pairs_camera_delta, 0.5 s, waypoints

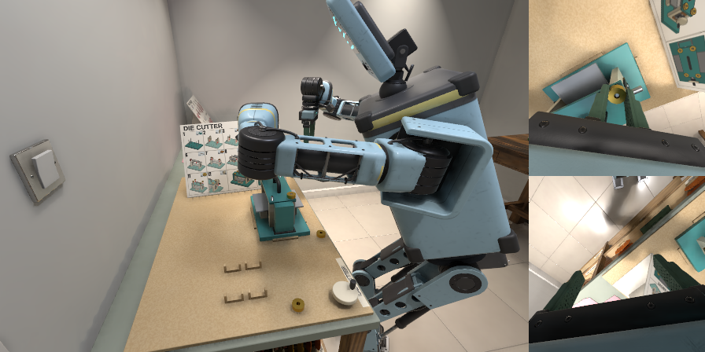R 191 -163 1055, 3 90 43, -36 41 -84, 110. L -1 -7 886, 3 90 43, 52 -38 77, 25. Base. Camera 1359, -3 -90 -43

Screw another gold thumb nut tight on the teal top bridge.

R: position x=+0 y=+0 z=+0 | L: position x=-1 y=+0 z=-1 rotation rx=-1.1 ry=-33.0 rz=-15.9 grip=+15 | base forward=+0 left=+0 turn_left=+0.0
